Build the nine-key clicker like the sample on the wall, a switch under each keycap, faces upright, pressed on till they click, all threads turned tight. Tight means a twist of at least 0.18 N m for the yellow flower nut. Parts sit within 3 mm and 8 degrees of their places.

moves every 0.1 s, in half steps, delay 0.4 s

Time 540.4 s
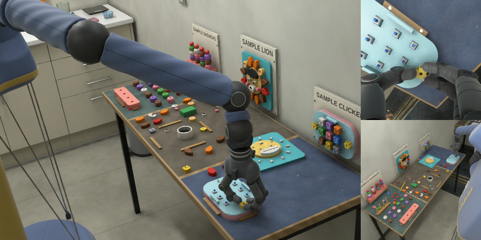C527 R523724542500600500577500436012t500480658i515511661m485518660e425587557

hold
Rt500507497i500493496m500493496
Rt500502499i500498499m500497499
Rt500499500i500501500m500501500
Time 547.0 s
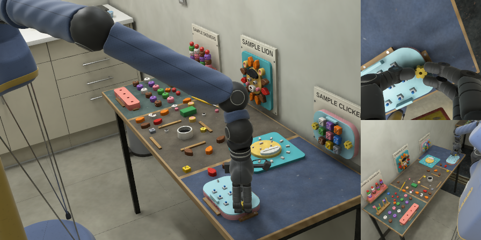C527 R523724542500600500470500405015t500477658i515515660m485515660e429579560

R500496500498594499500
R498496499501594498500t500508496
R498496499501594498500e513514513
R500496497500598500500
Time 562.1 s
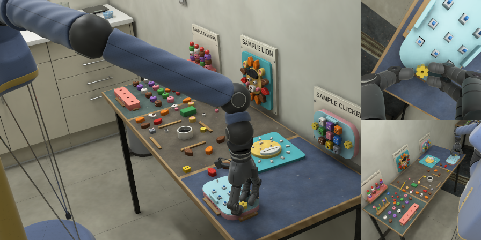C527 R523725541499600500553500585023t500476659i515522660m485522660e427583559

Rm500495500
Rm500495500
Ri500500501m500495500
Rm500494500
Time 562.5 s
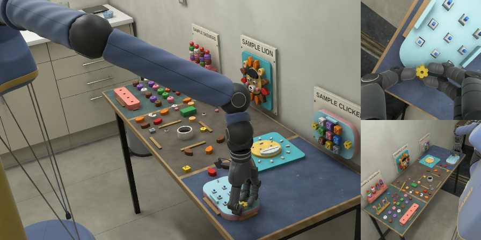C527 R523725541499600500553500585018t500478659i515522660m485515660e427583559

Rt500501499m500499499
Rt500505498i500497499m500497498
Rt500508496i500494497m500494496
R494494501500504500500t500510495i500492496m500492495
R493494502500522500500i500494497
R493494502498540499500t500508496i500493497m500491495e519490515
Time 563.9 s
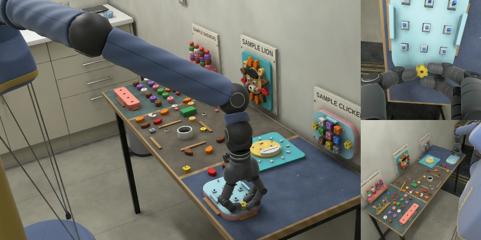C527 R522725541500600500593500537012t500481658i515521660m485511660e427582559

R497494503500574500500
R496496505500570500500
R497494503500542500500
hold
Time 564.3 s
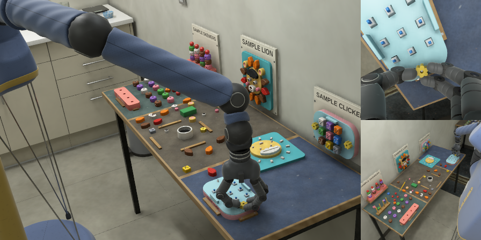C527 R522725541500600500599500483011t500481658i515520660m485511660e427582559

hold
R497494503501504498500
R499494504501526498500
R499494504500550500500
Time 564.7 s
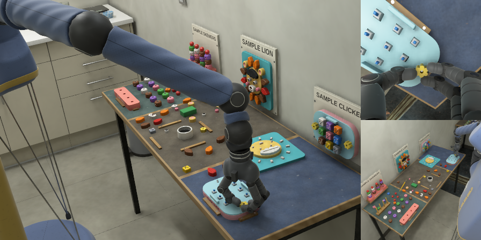C527 R522725541499600500585500447011t500481658i515520660m485510660e427581559

R500494503500560500500
R500494503500558500500
R500494503500538500500
hold
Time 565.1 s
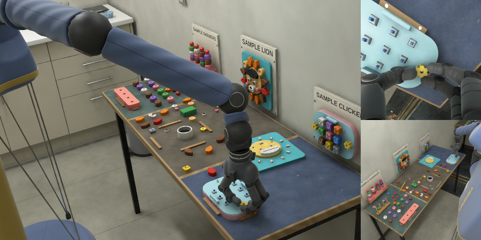C527 R522725542500600500572500431011t500481658i515520660m485511660e427581559

hold
Rt500506497i500496498m500494496
Rt500502499i500499499m500498499
Rt500499500i500501500m500501500
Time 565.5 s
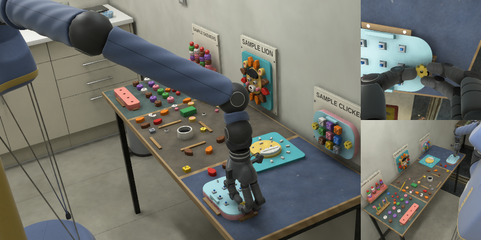C527 R522725542499600500550500413011t500481658i515520660m485510661e427581559

Rt500498500i500502500m500503500
Rt500497500i500504500m500504500
Rt500496500i500505500m500505500
Rt500495500i500503500m500512499
Ri500499500m500513499
Rm500507499
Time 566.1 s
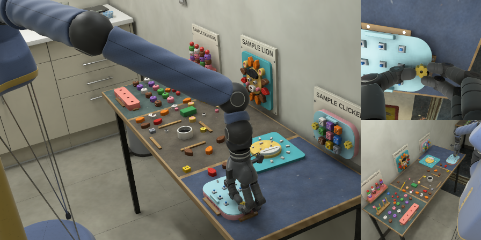C527 R522725542500600500550500413016t500479658i515521660m485512661e428581559

Rt500497501m500501500
R496498502498494499500
R494498501498462499500
R494498501500428500500
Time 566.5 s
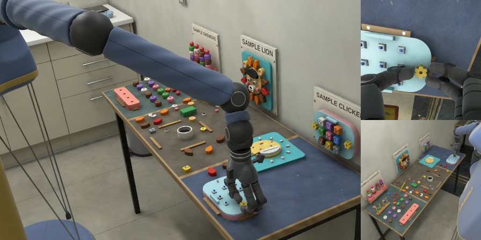C527 R523725542499600500550500414026t500475658i515525660m485522660e428581560

R494496501500412500500t500502501
R496494499501408498500t500503500
R494496498501408498500
R494496498500414500500
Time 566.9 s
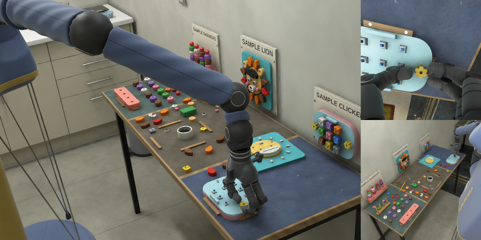C527 R523725542500600500561500420028t500473658i515523660m485524660e428581559

R496496499500448500500
R497496500500484500500
hold
hold
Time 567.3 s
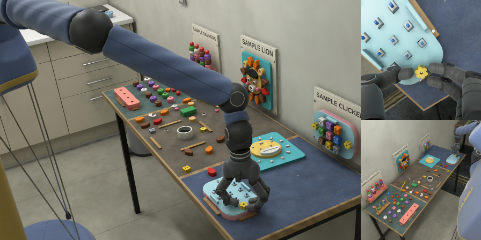C527 R522725542500600500597500477026t500475659i515523660m485524660e428580559

Rt500504500i500496500m500496500
hold
Rt500504500i500496500m500495500
Rt500503500i500500501m500495500
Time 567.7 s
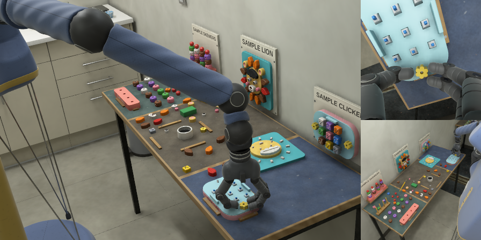C527 R522725541500600500600500501025t500475659i515523660m485523660e428580560

Rt500503500i500501500m500495500
Rt500498500m500495500
Rm500495501
Rt500502499i500498500m500500499
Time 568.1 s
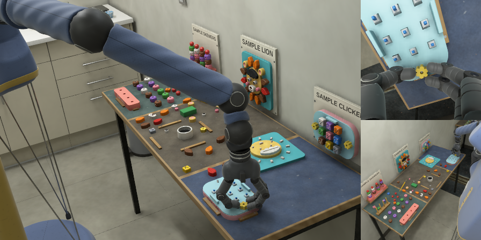C527 R522725541500600500600500500018t500479659i515520660m485519660e428580560

Rt500506497i500496498m500498498
Rt500505498i500496499m500499498
R496496502500504500500t500504498m500498499
R496494502500528500500t500504498i500495498m500498499
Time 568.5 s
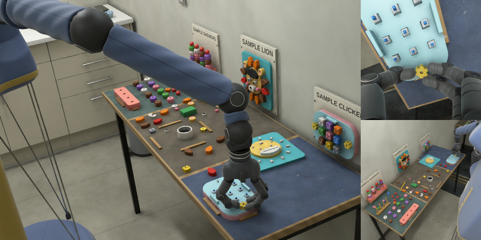C527 R522725541500600500600500500016t500478659i515521660m485514660e428580560

R496494502500556500500t500505498m500497499e511512514
R496496502498568499500t500506497i500495497
R499496502498564499500i500494497m500496498
R497496500500538500500t500507497i500493497m500495498
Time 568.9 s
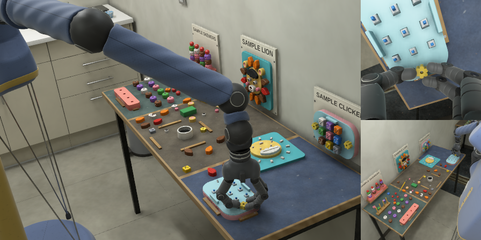C527 R522725541500600500600500496014t500480658i515520660m485514659e428580560

Rt500507496
R497496503500502500500t500509496i500492497m500494498
hold
hold
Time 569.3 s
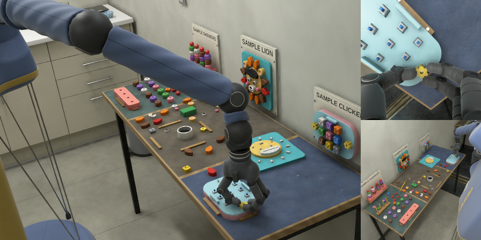C527 R522725542500600500588500452013t500481658i515520660m485514659e427581559

Rt500506497i500494497m500496498
Rt500502499i500498499m500498499
Rt500499500i500501500m500501500
Rt500498500i500502500m500502500
Rt500497500i500504500m500504500
Rt500496500i500505500m500505500
Rt500496500i500503500
Rt500498500i500500499m500504500
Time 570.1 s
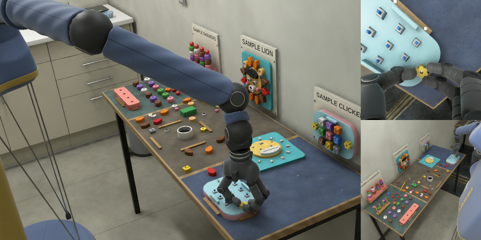C527 R522725542500600500587500451014t500480658i515520660m485514660e428581559

Ri500499500m500504500
Ri500499500
R496494499501494498500
R496496499501460498500
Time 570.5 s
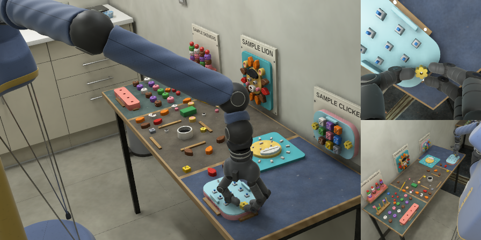C527 R523725542500600500587500451023t500476658i515524660m485518660e428581560

R496496499500424500500m500501500
R496496499500408500500
R496496499500404500500
R497496500500404500500
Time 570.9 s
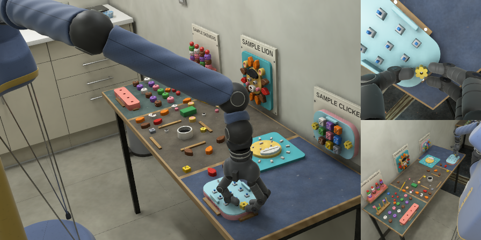C527 R523725542500600500588500452025t500475658i515523660m485522660e428581559

R497496500500406500500
R497496500500406500500
R497496500500404500500
R497496500500404500500e515512517
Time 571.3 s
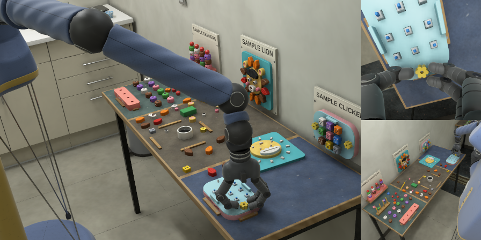C527 R522725541500600500599500515025t500475658i515523660m485523660e428579560

R497496500500406500500
R500494500500406500500
R497496500500412500500
R497496503500446500500
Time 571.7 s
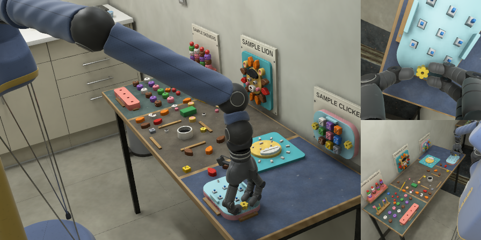C527 R523725541500600500563500577025t500475659i515523660m485523660e429579560

R494496501500482500500
R497496500
hold
hold
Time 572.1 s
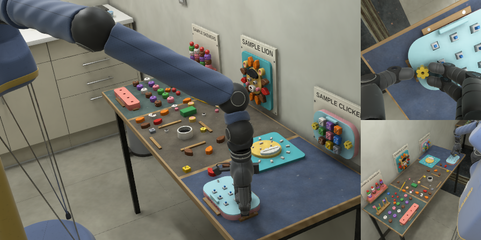C527 R523725541500600500493500600025t500475659i515523660m485523660e429579561

hold
hold
Rt500505500i500495500m500495500
hold
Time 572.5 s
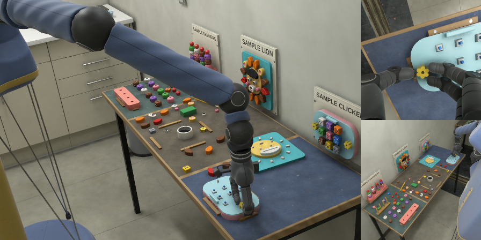C527 R523725541500600500490500599025t500475659i515523660m485523660e429579561

Rt500504500i500499500
Rt500503500i500501500m500495500
Rt500503500i500502500m500495500
Rt500499500m500495500
Rt500500499i500497499m500500499
Rt500503497i500494498m500498498
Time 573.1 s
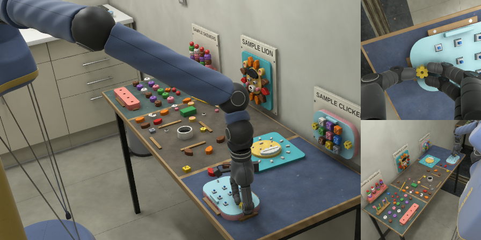C527 R523725541500600500490500599017t500480659i515520660m485519660e429579561

Rt500505497m500497498
Rt500504498m500498499
R497496500500510500500t500504498m500497498
R496496499500528500500
R494496501498548499500t500505498i500495498m500496498
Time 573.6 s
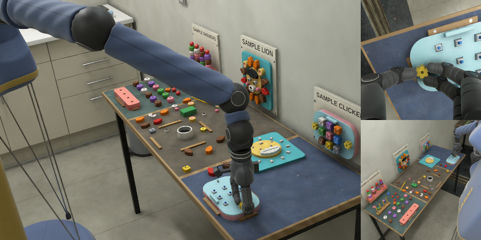C527 R523725541500600500490500599013t500481657i515520660m485515659e429579561

R494496501498564499500i500494498m500494498
R496496502500572500500i500495498m500495498
R496496502500572500500
R497498500501572498500
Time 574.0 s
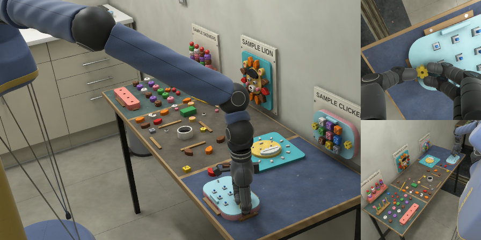C527 R523725541499600500504500600013t500482657i515520660m485516659e429579561

R497498500501574498500t500506497i500494497m500493497
R497498500500574500500t500507497e513516516
R499498502500574500500i500494497m500491496
R500498500500578500500
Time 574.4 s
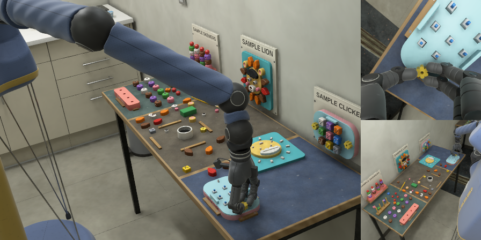C527 R522725541500600500560500580013t500482658i515519660m485517660e429579560

R498498499500578500500
R500498497498560499500
R499500494500530500500t500509496i500499498m500489494
R498498493500508500500i500501500
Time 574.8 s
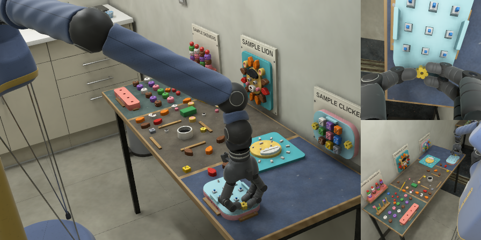C527 R522725542500600500590500543014t500481658i515517660m485518660e428580560

hold
hold
Rt500505498m500494498
Rt500499500m500499500
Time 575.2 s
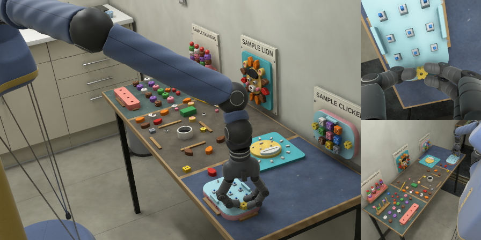C527 R522725542500600500599500510014t500480659i515515658m485518661e428580560

Rt500498500i500501500m500502500
Rt500497500i500503500m500503500
Rt500496500i500504500m500505500
hold
Ri500503500
